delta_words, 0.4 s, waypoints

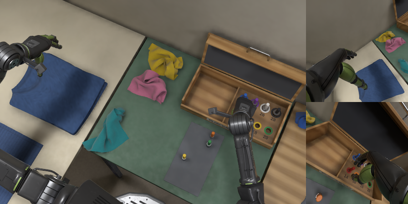R 265 1423 477, 0 100 3, 41 -2 91, 31, tips 14 24 125, 24 70 126, 6 70 126, -10 40 66, -22 39 59. L -402 1146 584, 0 100 0, -45 0 -89, 96, tips 15 12 123, 21 -106 124, 4 -106 125, -13 -107 122, -28 -104 102. Base. Camera 2371, -4 94 35, 100 4 0

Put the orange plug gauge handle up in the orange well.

R left 43 up 18 near 35 tipnear 1 ccw 15 tipright 1t500500500i500500500m500500500l500500500 L right 0
